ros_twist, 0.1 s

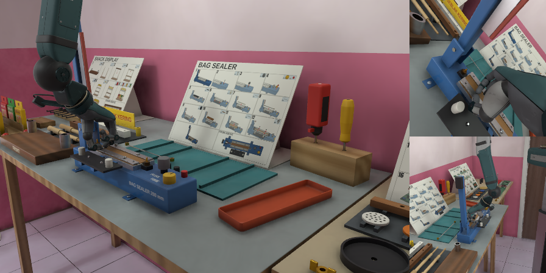R 376 -252 868, -1 -7 -100, 81 -58 3, 0, tips 19 36 105, 19 56 107, 6 44 70. Base. Camera -498 -459 1138, 96 -5 -26, -6 -100 -1

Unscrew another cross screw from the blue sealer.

twist: {linear: {x: 0.000, y: 0.000, z: 0.000}, angular: {x: 0.00, y: 0.00, z: 0.00}}
gripper: {position: 0.000}
thumb: {thumb_x: 0.000, thumb_y: 0.000, thumb_z: 0.000}
index: {index_x: 0.000, index_y: 0.000, index_z: 0.000}
middle: {middle_x: 0.000, middle_y: 0.000, middle_z: 0.000}
cmd_vel: {linear: {x: 0.000, y: 0.000}, angular: {z: 0.00}}
